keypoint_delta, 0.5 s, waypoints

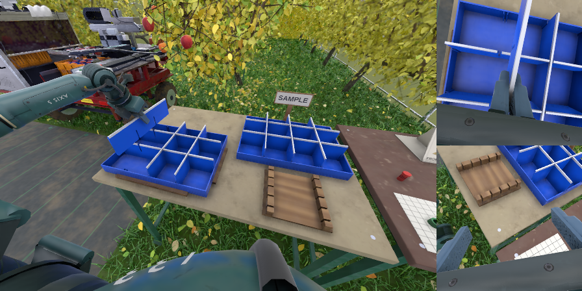R 485 237 101, -43 65 63, 59 -33 74, 110. L -291 317 520, 14 89 42, 95 0 -31, 4. Base. Camera 482, 0 65 76, 100 0 0

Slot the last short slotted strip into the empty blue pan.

R500500500 L485522505490501504498500499 B500500500
